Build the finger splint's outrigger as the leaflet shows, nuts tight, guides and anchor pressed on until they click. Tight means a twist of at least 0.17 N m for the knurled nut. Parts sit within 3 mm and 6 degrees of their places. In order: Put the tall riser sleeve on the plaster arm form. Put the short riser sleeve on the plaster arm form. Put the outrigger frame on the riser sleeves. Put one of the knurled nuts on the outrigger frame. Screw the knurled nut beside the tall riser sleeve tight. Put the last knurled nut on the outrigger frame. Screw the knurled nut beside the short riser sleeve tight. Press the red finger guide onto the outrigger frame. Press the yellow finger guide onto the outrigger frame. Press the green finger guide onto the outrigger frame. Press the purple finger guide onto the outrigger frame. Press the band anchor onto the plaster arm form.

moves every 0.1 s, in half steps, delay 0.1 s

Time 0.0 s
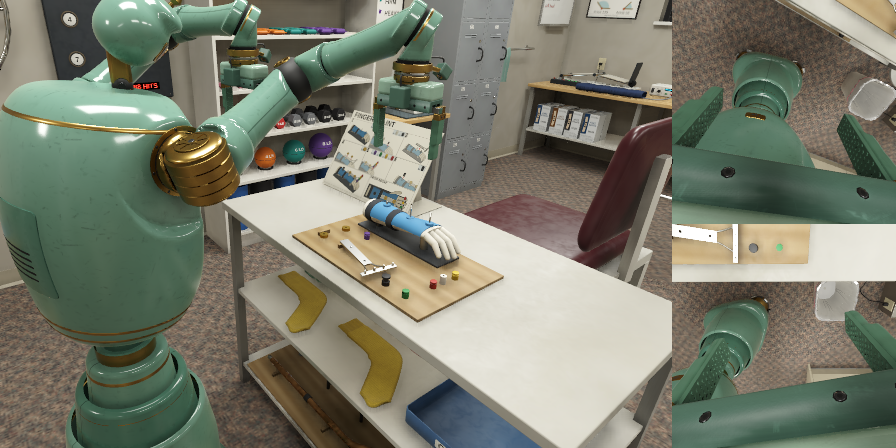C525 R537562466500600500577500436110e481536502 L453564519499600500576500435110e396517563

hold
R498494498 L498494498e504504502
R498484498e498488496 L498484498e504498502
R498470498e498478494 L498472498e496478496
R496460498e497468490 L496460498e489458487
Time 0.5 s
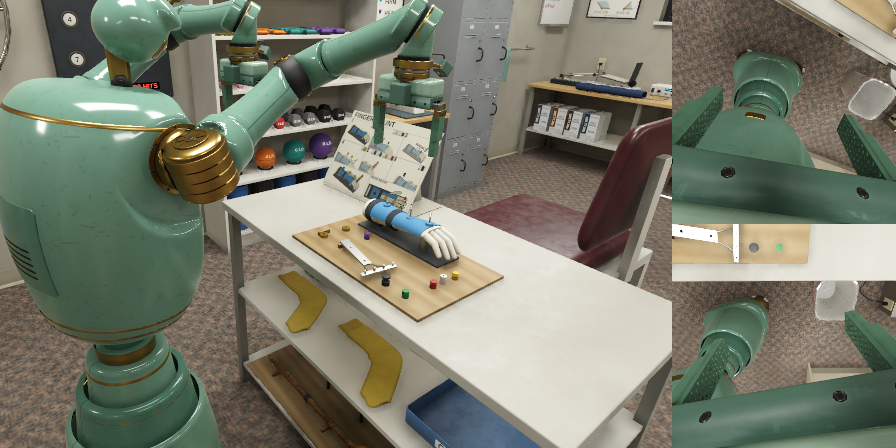C525 R537559466500600500577500436110e481534501 L453561519499600500576500435110e396517563

R496450496e495460488 L496450498e485448483
R498452498e497458488 L498452498e487448485
R500454500502500498500e497458490 L500454498502500498500e491450485
R500458500e497462490 L500458500e491454489
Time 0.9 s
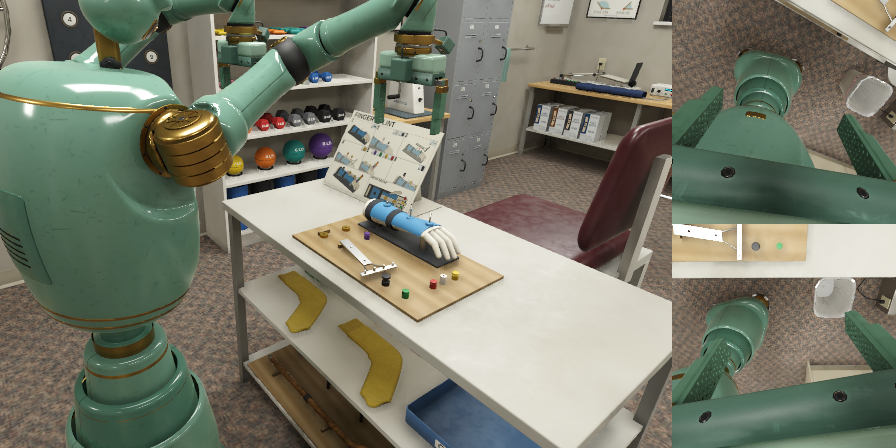C525 R536549466501600500577500436110e480526499 L452551518500600500576500435110e393507560

R500456500500500500500e497460490 L500456500500500500500e491454489
R500456500e497460490 L498456500e493456489
R500460500e497462492 L498460500e495458492
R498460500e497462492 L500460500e495456492
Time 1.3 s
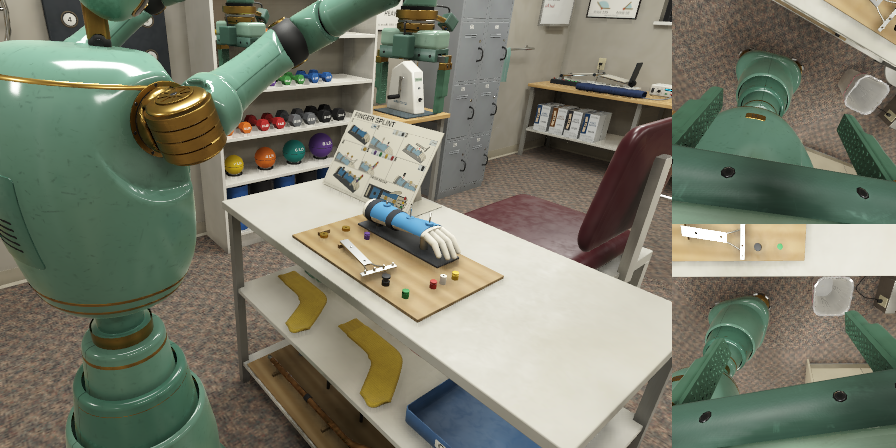C525 R536539466501600501577500436110e479517497 L452542518500600500576500435110e392497557

R500456500e497460492 L500456500e495454490
R500456500e497460492 L500456500e495456492
R500456500e497458492 L500456500e495456492
R500458500e496460494 L500458500e497458492
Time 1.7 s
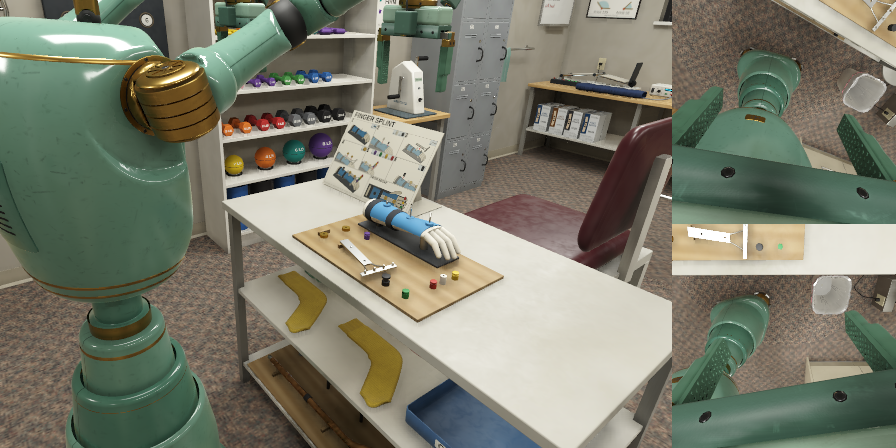C525 R536530466501600501577500436110e478509495 L452532518500600500576500435110e390487556

R500464500e498466494 L500464500e496462494
R500472500e500474498 L500472502e498468498
R500484500e500486500 L500484502e500480502
R500496500 Le500492502
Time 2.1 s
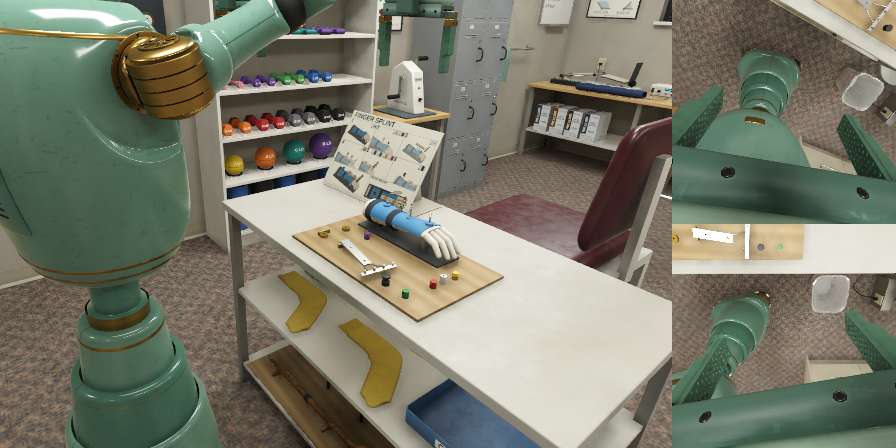C525 R537523466501600501577500436110e478501494 L452525519500600500576500435110e390479554

hold
hold
hold
L498498498
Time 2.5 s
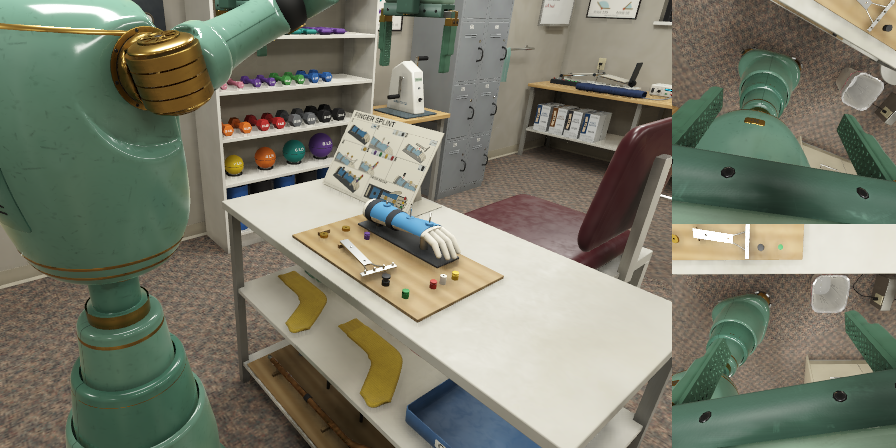C525 R537524466501600501577500436110e478501494 L453525519500600500576500435110e390478555

B501500498
B502498492
B505496483
B507495473
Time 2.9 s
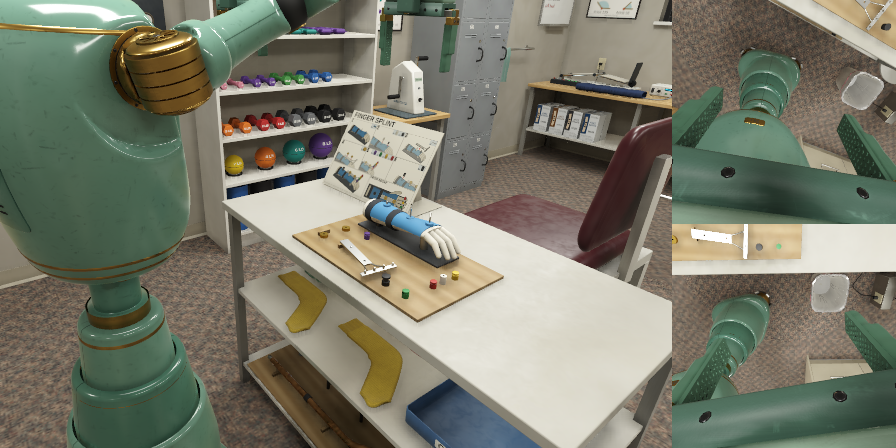C525 R537523464501600501576500435110e479501493 L454525518500600500575500434110e391478555

B509493464
B512491456
B514490449
B516488442
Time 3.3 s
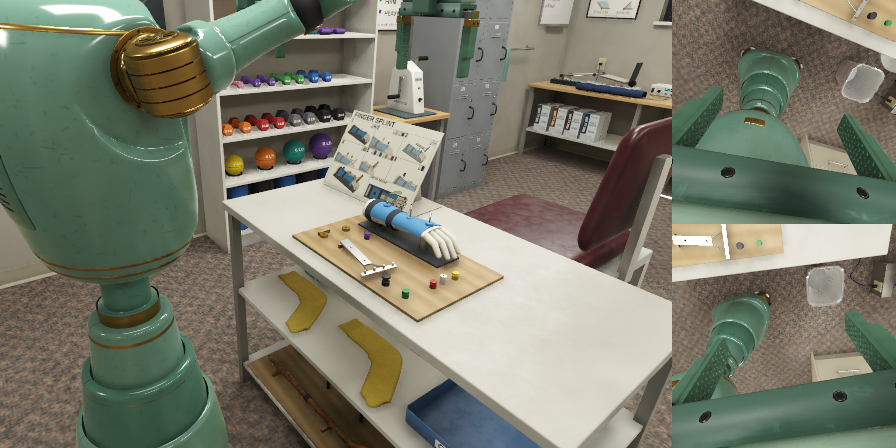C525 R542523448501600501568500426110e487501484 L466525511500600500567500426110e406478555

B518486435
L502498498500500502500 B519485429
B520484425
L498500498500500500500 B521484422
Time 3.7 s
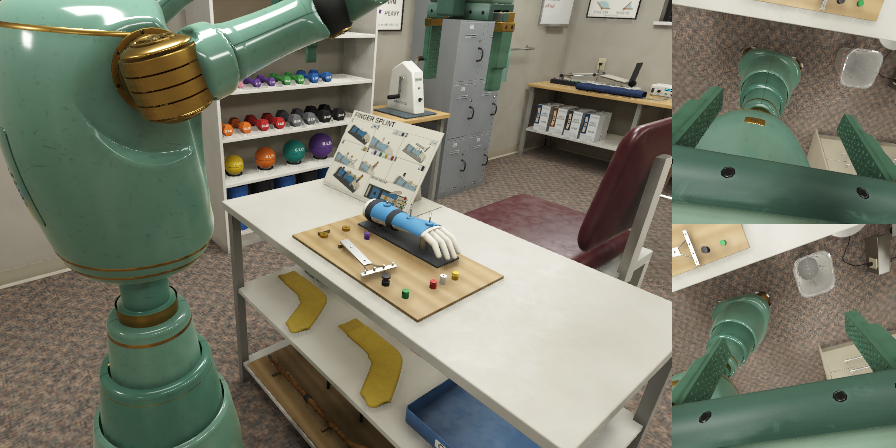C525 R547523419501600500552500414110e499501467 L485525496499600500550501414110e433478552

L496500498 B521483420
B521483419
B522483418
B522483419
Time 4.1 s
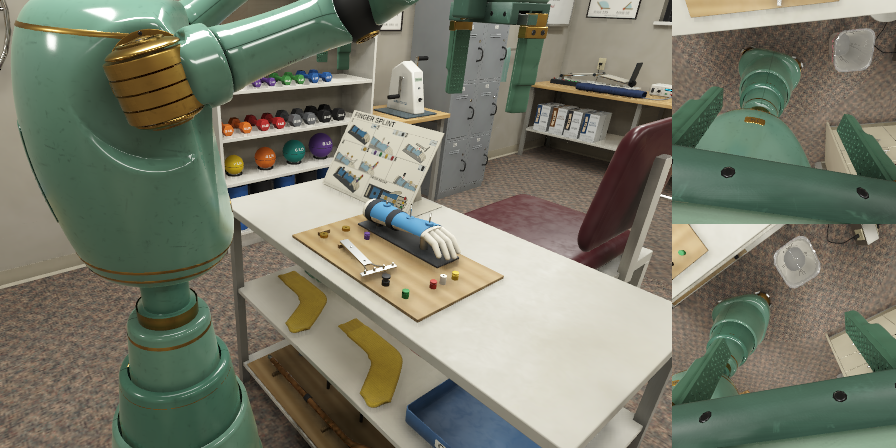C525 R544523384501600500529500404110e509501442 L502525474499600500528500404110e465478540

B521483422
B520484425
B519485429
B518486434
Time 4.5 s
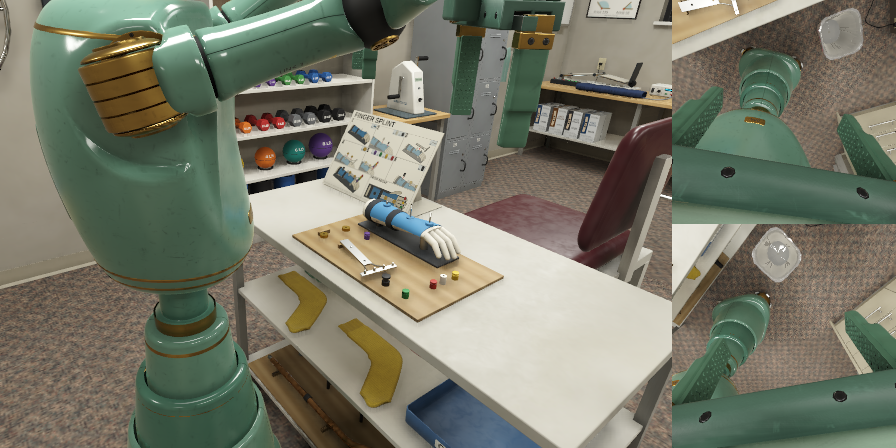C525 R533523351501600500506500400110e513501416 L514525449499600501505501400110e494478522

B516487440
B514489447
B512491455
B510493463
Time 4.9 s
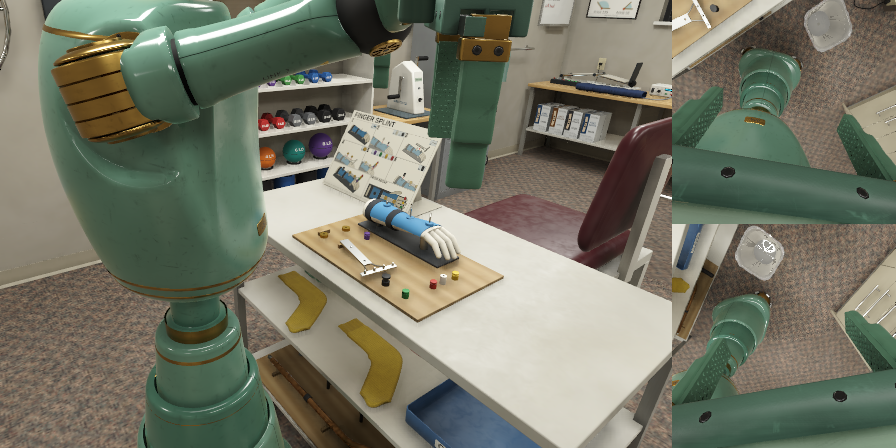C525 R521524329501600500489500401110e512501396 L518525429500600501488501401110e512478503

B508494472
B506496481
B503498490
hold
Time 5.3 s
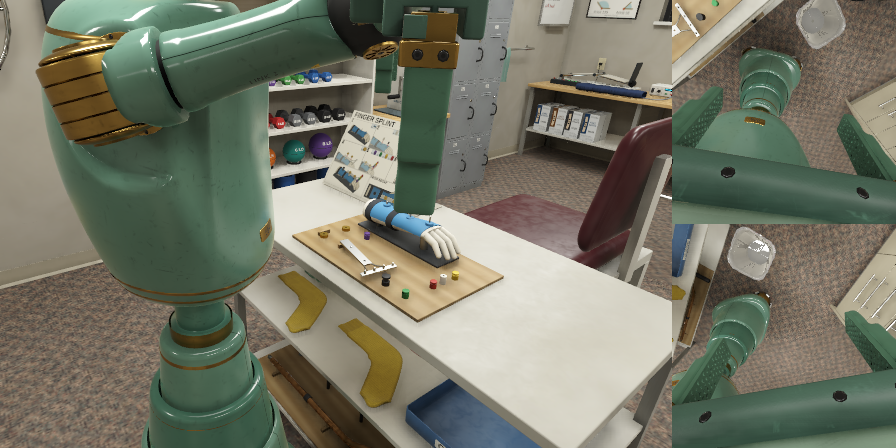C525 R514524320501600500481500402110e510501386 L519525420500600501480501402110e520478493

hold
hold
hold
L500502500500500500460
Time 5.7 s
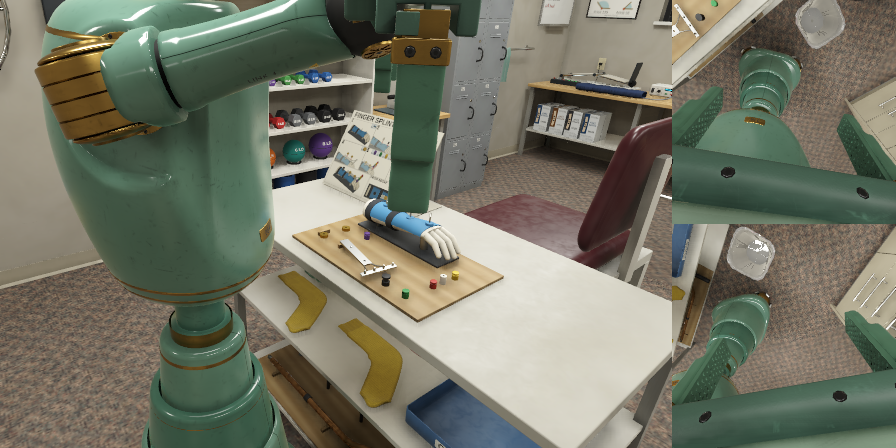C525 R514523321501600500481500402110e510501385 L519525420500600500480500402110e520478492

L505512508500500500460
L513526519498500500460
L522548534498498500460
L531568544
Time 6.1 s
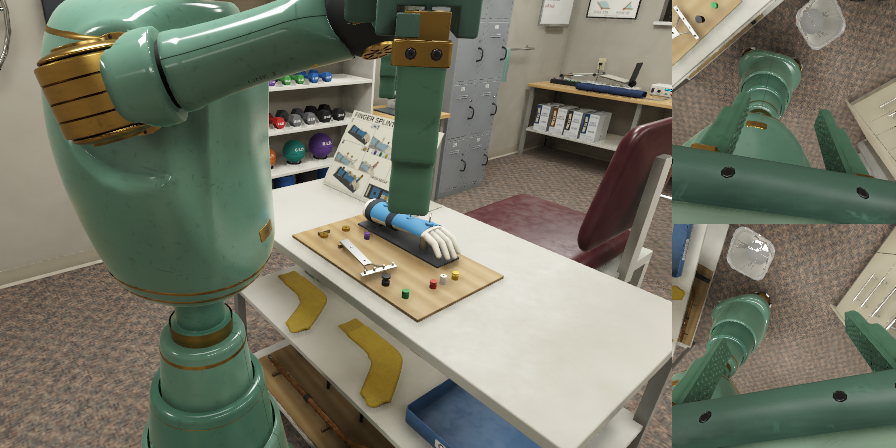C525 R514523321501600500481500402110e510501385 L521530422500600500480500402047e522480494

L536580551
L538584553
L538586555502498498500
L536586555e524566552
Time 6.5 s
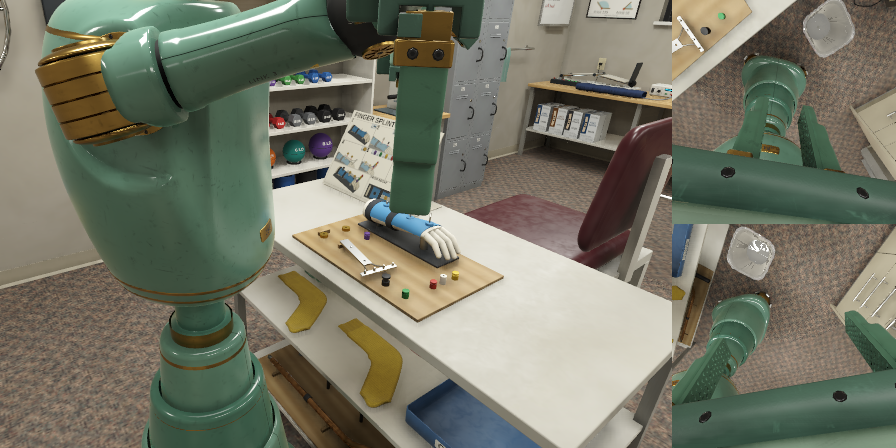C525 R514523321501600500481500402110e510501385 L529547433500600500481500402030e529490505

L536584555500498500500
L538584555
L538584555
L538586555502498500500
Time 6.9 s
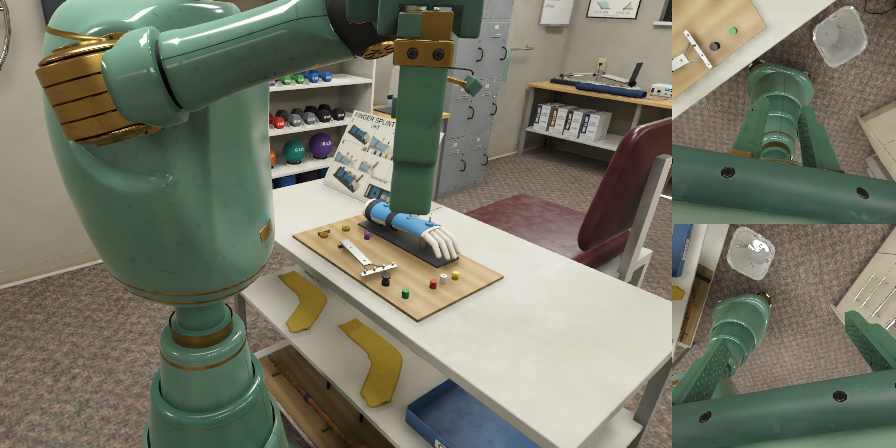C525 R514523321501600500481500402110e510501385 L538566445500600500482500402030e533504517

L538586555
L538586555500498498500
L538584557500498498500
L536584557
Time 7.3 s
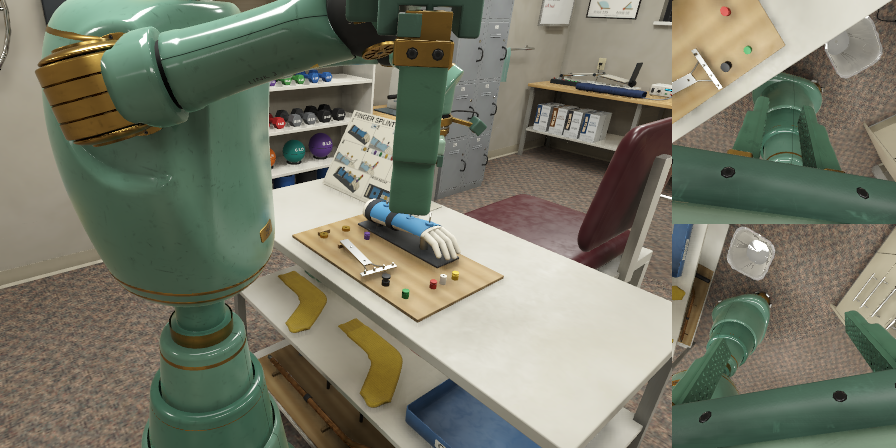C525 R514523321501600500481500402110e510501385 L546585457500600500483500401030e533518527

L536584555
L538586555500498498500
L538586555
L538584555500498500500
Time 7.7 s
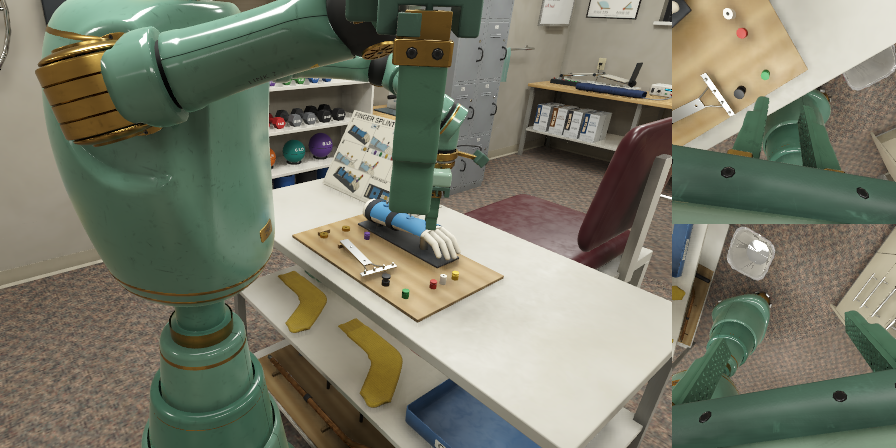C525 R514523321501600500481500402110e510501385 L555604469500600500484500401030e530530535

L538584555
L538584555500498498500
L538584555
L538582553500498498500
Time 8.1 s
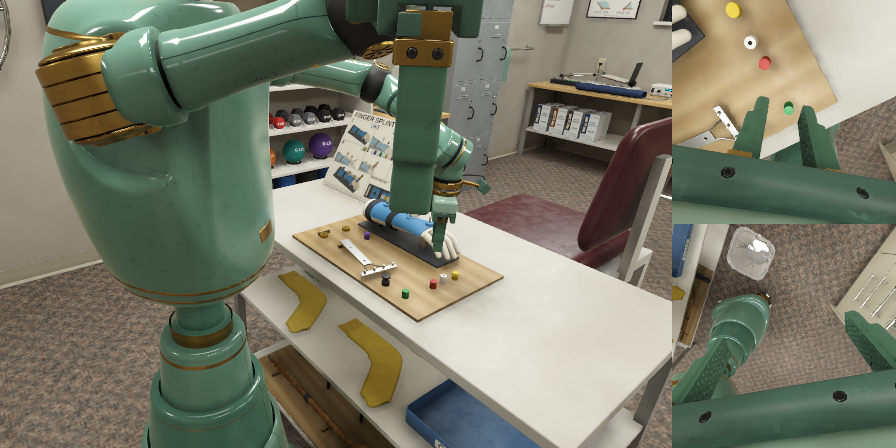C525 R514523321501600500481500402110e510501385 L563623481499600500485500401030e527541538

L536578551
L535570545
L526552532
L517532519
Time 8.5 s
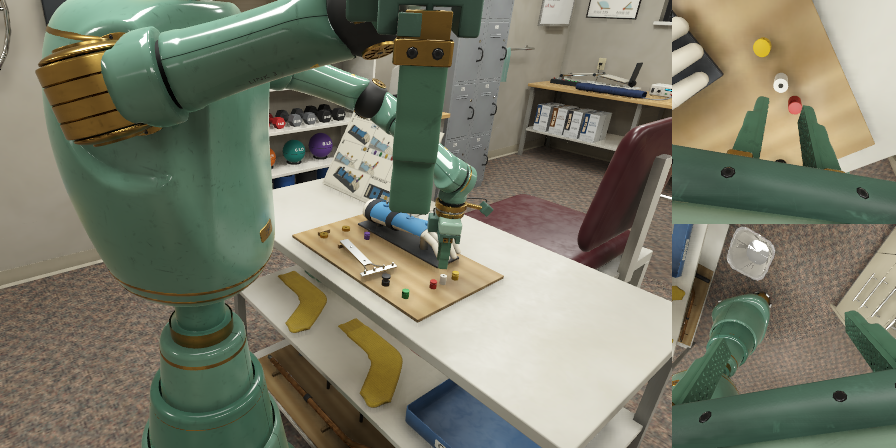C525 R514523321501600500481500402110e510501385 L570640492499600500486500401030e525550537

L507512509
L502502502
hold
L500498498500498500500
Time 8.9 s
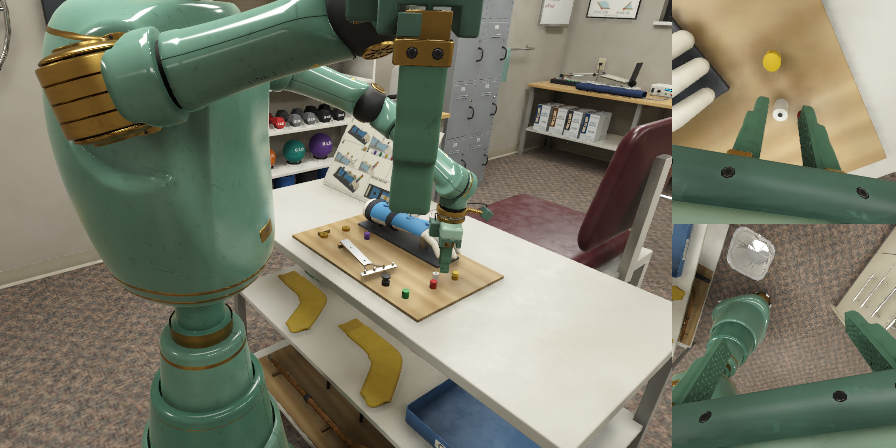C525 R514523321501600500481500402110e510501385 L572642493500600500486500401030e524552536

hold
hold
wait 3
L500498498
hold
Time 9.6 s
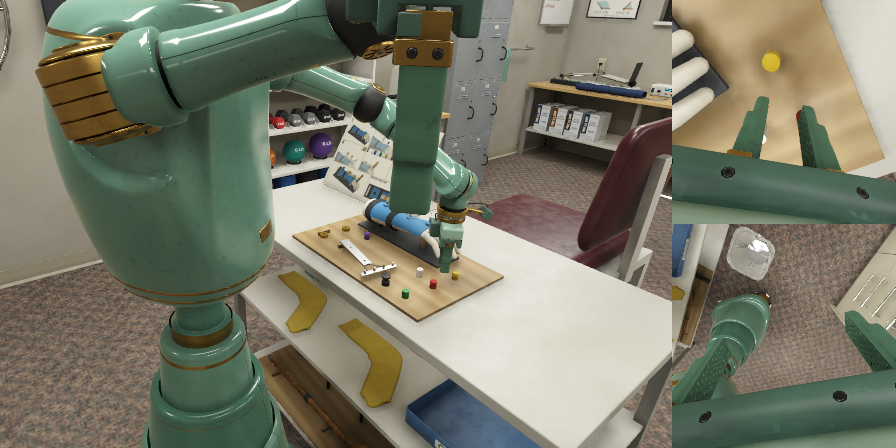C525 R514523321501600500481500402110e510501385 L572642493500600500487500401030e524552536

hold
hold
L485498507
L471498514
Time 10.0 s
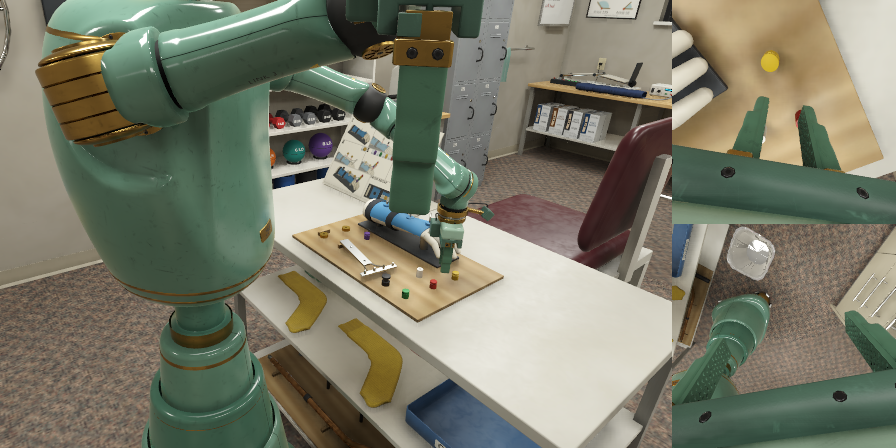C525 R514523321501600500481500402110e510501385 L572642493500600500487500401030e524552536

L454500521
L446500524
L452500521
L467502516
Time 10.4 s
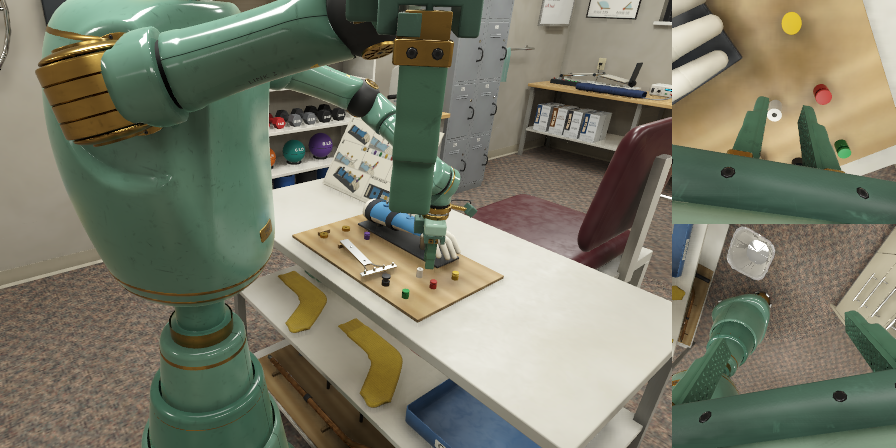C525 R514523321501600500481500402110e510501385 L562642498500600500487500401030e521551544

L483510509
L494520504
L498526498
L500528500
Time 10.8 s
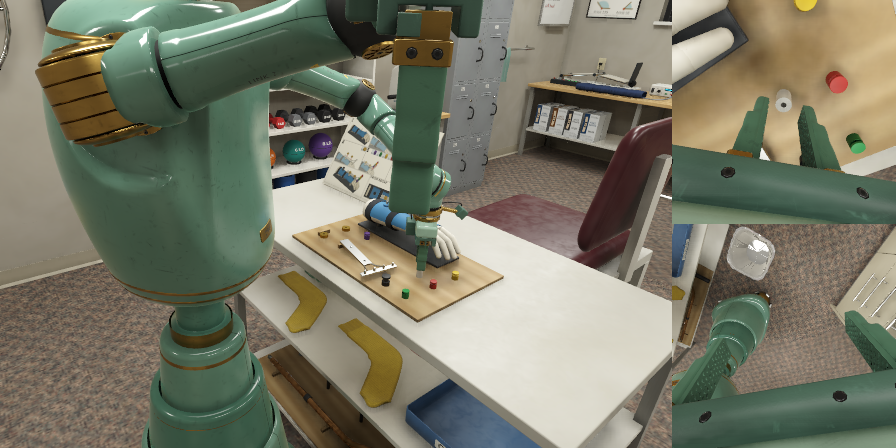C525 R514523321501600500481500402110e510501385 L559645499500600500487500401030e518552546

L500526500
L500520500
hold
L498502500
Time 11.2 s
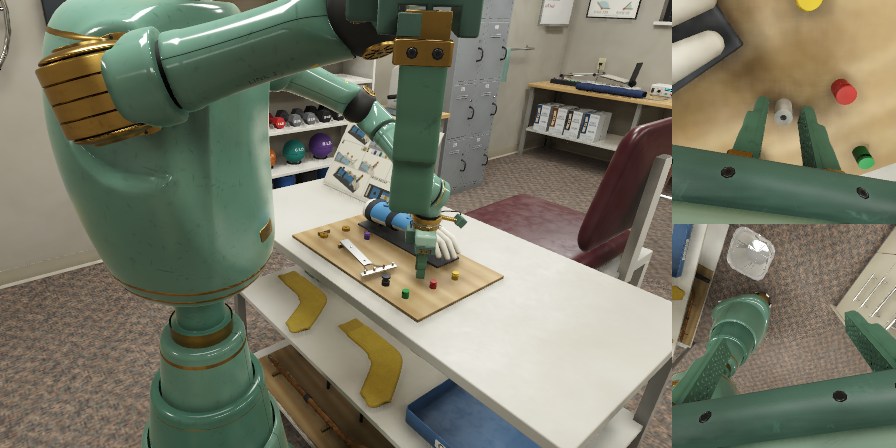C525 R514523321501600500481500402110e510501385 L559650499500600500487500401030e518555544

hold
L500500500500502500478
hold
hold
hold
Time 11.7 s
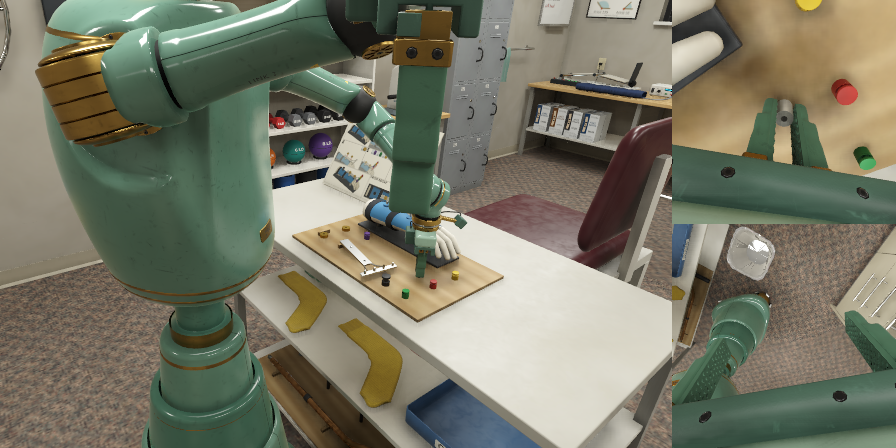C525 R514523321501600500481500402110e510501385 L559650499500600500486500401015e518555544

L498496500
L498482500
L500464504500498500500
L500444522
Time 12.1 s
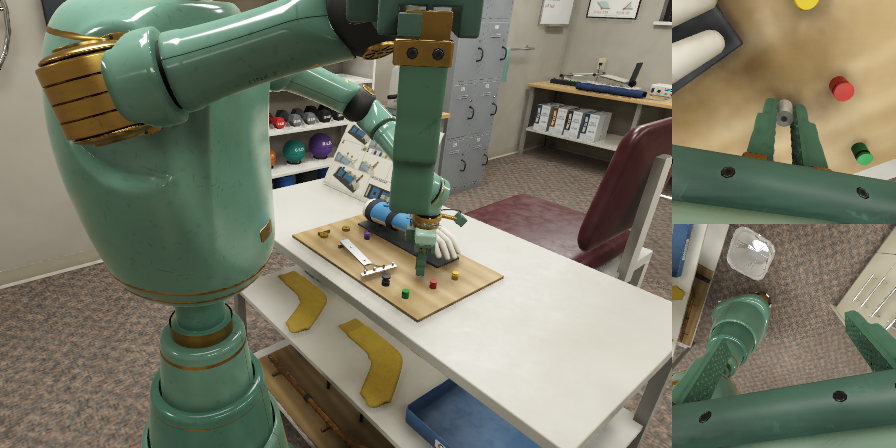C525 R514523321501600500481500402110e510501385 L559648499500600500486500401015e518554545

L499430540500498500500
L497428562500496500500
L498430578
L500432586500496502500
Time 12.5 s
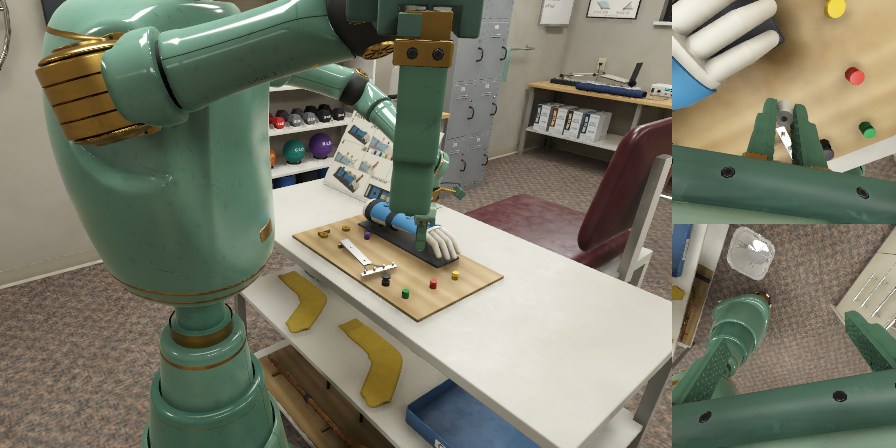C525 R514523321501600500481500402110e510501385 L559634509501600500489500401015e515546554

L500434586
L498434586500496500500
L498436586
L498450586500498502500
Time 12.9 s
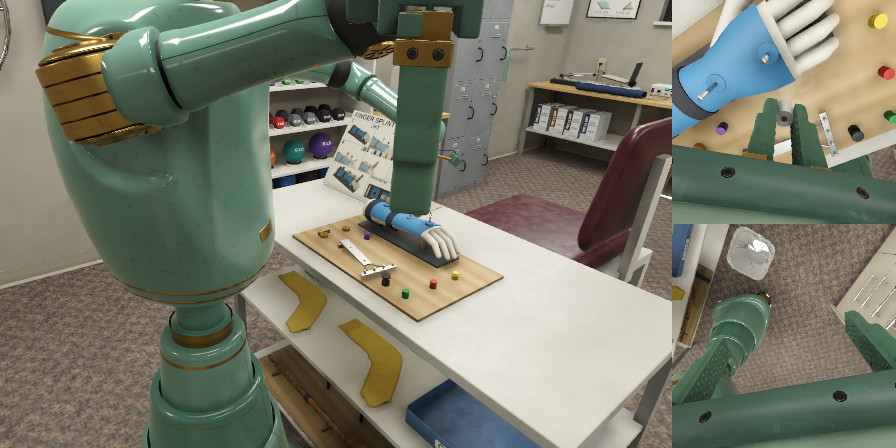C525 R514523321501600500481500402110e510501385 L559619528501600500491500400015e505537566

L498466584502498502500
L499482566
L499492542500498500500
L499498520
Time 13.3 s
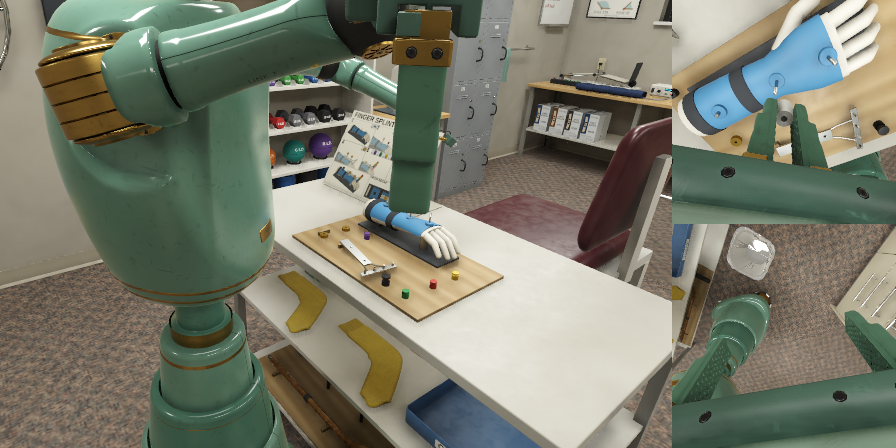C525 R514523321501600500481500402110e510501385 L559613544500600500492500400015e497533572

hold
hold
L500514500
L500526500
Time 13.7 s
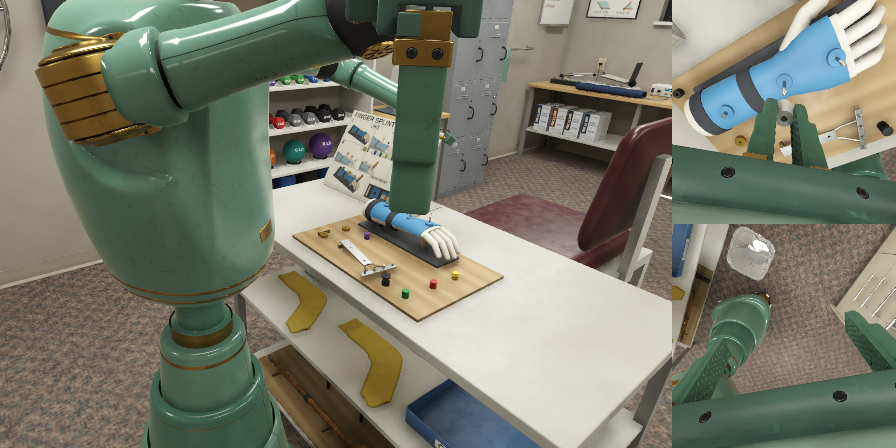C525 R514523321501600500481500402110e510501385 L559614545500600500493500400015e496533572

L500530500
L500526498
L498520498e508500495
L498516500
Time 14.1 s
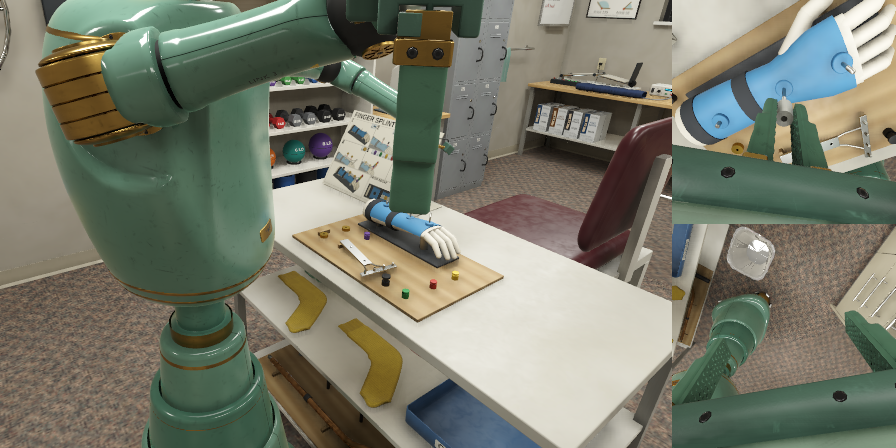C525 R514523321501600500481500402110e510501385 L559620545500600500493500400015e498535571

L500518500
L498524500
L500528500
L500530500
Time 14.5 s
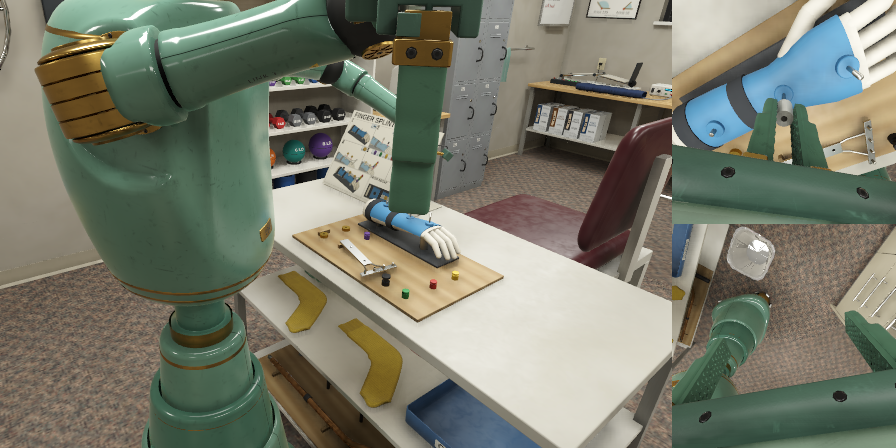C525 R514523321501600500481500402110e510501385 L559624545500600500493500400015e499535570

L500528500
L498522500
L498512500
hold
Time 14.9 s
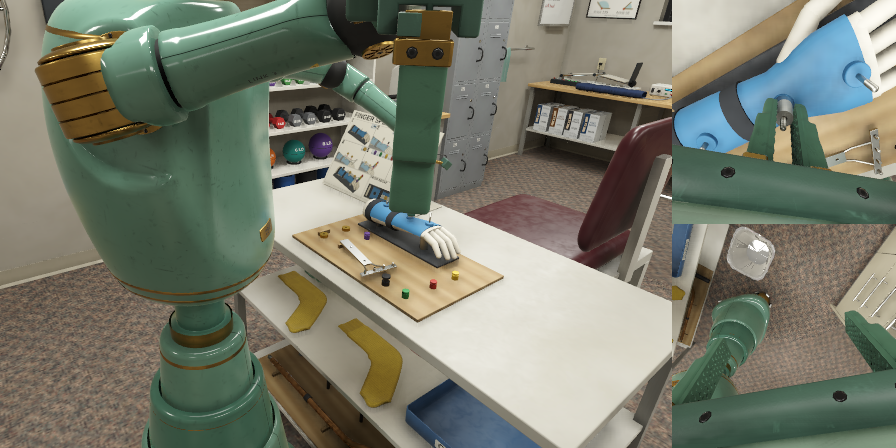C525 R514523321501600500481500402110e510501385 L559630545500600500493500400015e501538569

hold
hold
L500498500502500500512
hold
L500500500500500500500
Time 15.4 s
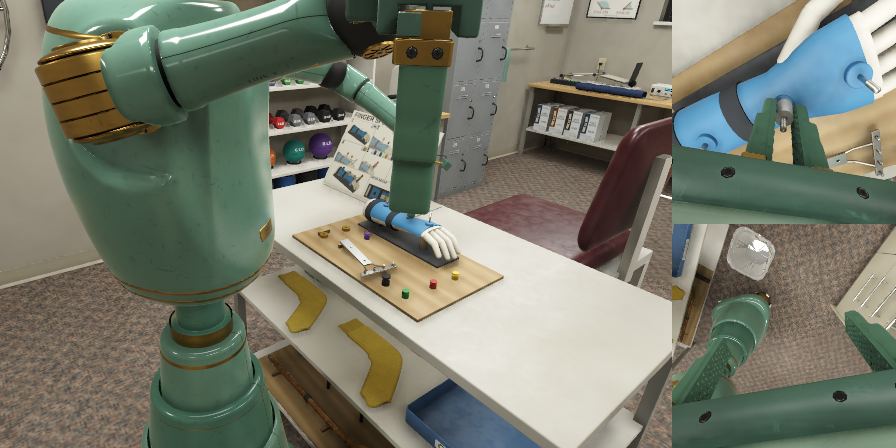C525 R514523321501600500481500402110e510501385 L559630545500600500493500400027e501538568

hold
hold
hold
L498490500
L498474500
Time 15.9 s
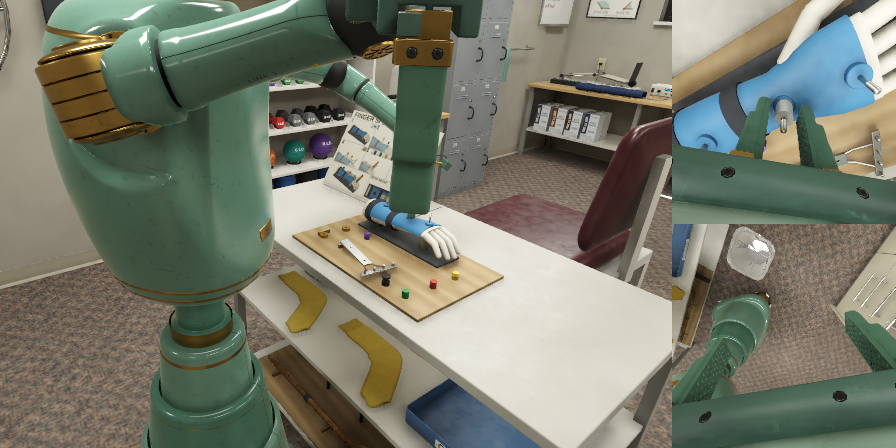C525 R514523321501600500481500402110e510501385 L559630545500600500493500400027e501538568

L495454508500496500500
L491438519500490500500
L481442545500468500503
L468466574500438500500
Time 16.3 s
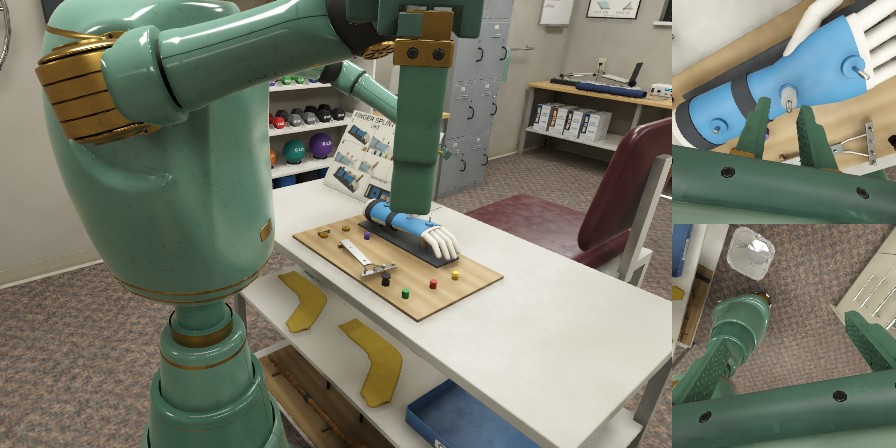C525 R514523321501600500481500402110e510501385 L558621547500600500496500400027e497534571

L461486595500416500500
L456498601498410500500
L456508599500410500500
L459522595500410500500
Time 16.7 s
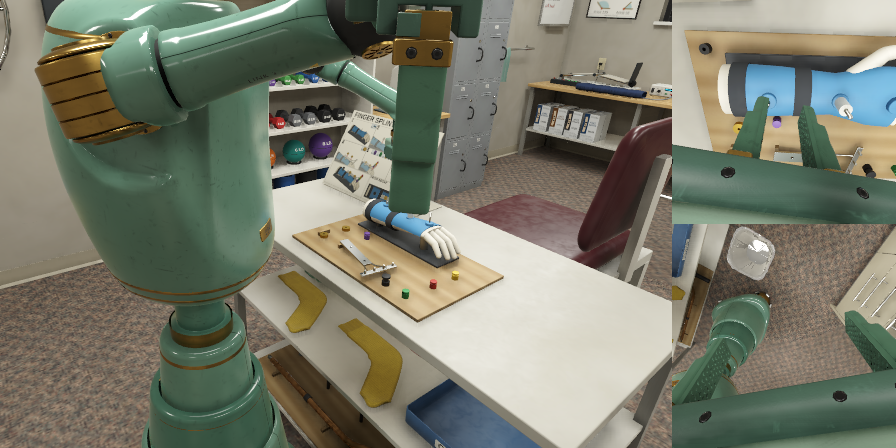C525 R514523321501600500481500402110e510501385 L551617565500600500550500413030e486530577

L463542588500430500500
L468562576500466500500
L473576560
L481582545
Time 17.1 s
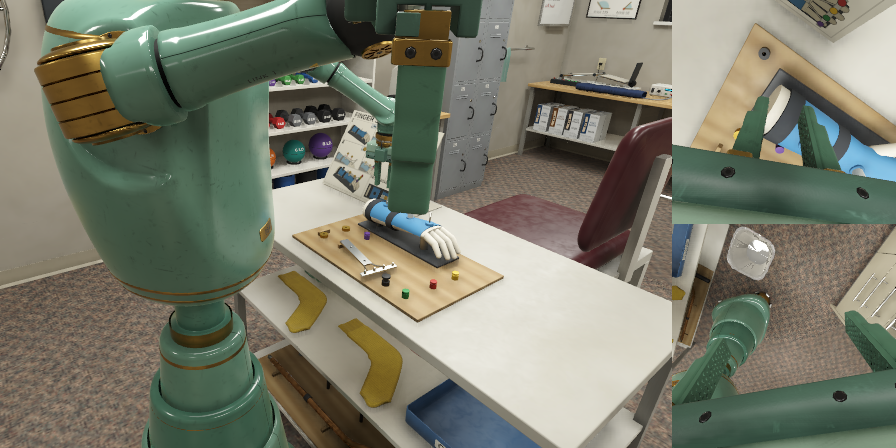C525 R514523321501600500481500402110e510501385 L543626584499600499585500448030e483530578

L486570531
L493550519
L495528510
hold
